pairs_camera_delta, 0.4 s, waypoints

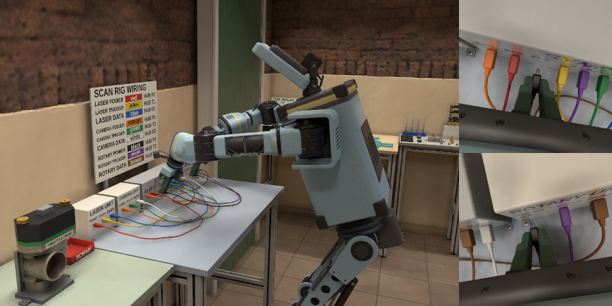R -175 96 2106, -40 85 35, 37 -20 91, 12. L -278 156 1845, -40 85 35, 36 -21 91, 12. Base. Camera 1454, 1 -97 -23

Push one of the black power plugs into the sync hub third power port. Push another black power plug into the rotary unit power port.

R: position x=-9 y=-1 z=+3 grip=-12 | L: position x=-10 y=+0 z=+2 grip=-12 | base forward=+0 left=+0 turn_left=+0.0
